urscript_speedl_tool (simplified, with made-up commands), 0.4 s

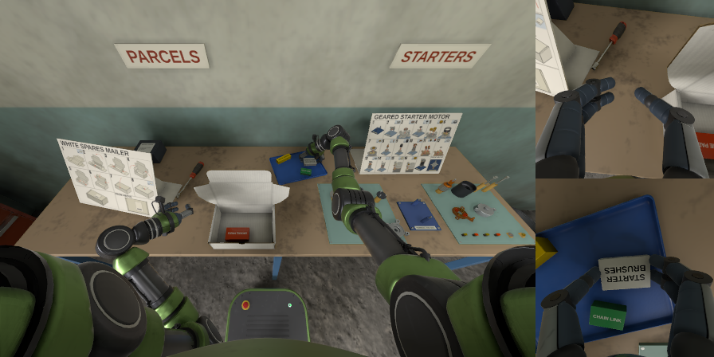R 230 715 670, -1 96 29, 100 0 5, 64, tips 0 -41 145, 12 41 146, -12 41 146. L -329 604 323, -4 63 78, 100 2 3, 27, tips 0 23 145, 12 -21 146, -12 -22 146. Base. Head 0 53. Camera 1589, 0 80 61, 100 0 0

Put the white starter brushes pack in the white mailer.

right: speedl(in_tool([0.028, 0.000, -0.091, 0.00, 0.00, 0.00]), a=5)
right: rq_move(155)
right: set_thumb([0.000, 0.000, 0.000])
right: set_index([0.000, 0.000, 0.000])
right: set_middle([0.000, 0.000, 0.000])
left: speedl(in_tool([0.000, 0.000, 0.000, 0.00, 0.00, 0.00]), a=5)
left: rq_move(200)
left: set_thumb([0.000, 0.000, 0.000])
left: set_index([0.000, 0.000, 0.000])
left: set_middle([0.000, 0.000, 0.000])
set_base([0.000, 0.000, 0.000])
set_head([0.00, 0.00])
